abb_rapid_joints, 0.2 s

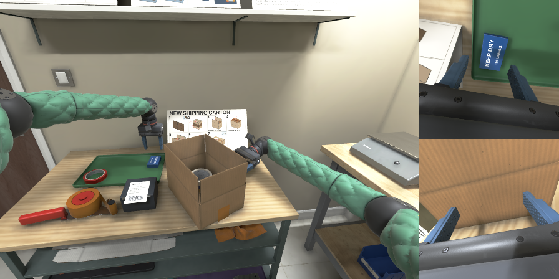R joints 67 30 -68 66 146 -93 90, 861 -81 98, -56 80 -20, 82 57 0, 108. L joints 105 29 -122 62 114 -75 25, 1012 300 108, 0 -1 -100, 1 100 -1, 68. Torso joints 602. Base. Camera 159 2 572, 90 2 -44, 2 -100 0
T_ROB_R: MoveAbsJ [67.4,30.0,-68.0,65.8,146.1,-92.9,89.8], vmax, fine, tool0;
T_ROB_R: g_MoveTo 108.1;
T_ROB_L: MoveAbsJ [105.2,29.5,-122.2,61.9,114.0,-74.9,24.8], vmax, fine, tool0;
T_ROB_L: g_MoveTo 67.7;
Set_torso [601.7];
Set_base [0.0,0.0,0.0];

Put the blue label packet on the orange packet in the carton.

T_ROB_R: MoveAbsJ [67.4,30.1,-68.0,66.0,146.1,-92.9,89.8], vmax, fine, tool0;
T_ROB_L: MoveAbsJ [103.7,29.2,-122.3,60.0,113.3,-74.1,26.3], vmax, fine, tool0;
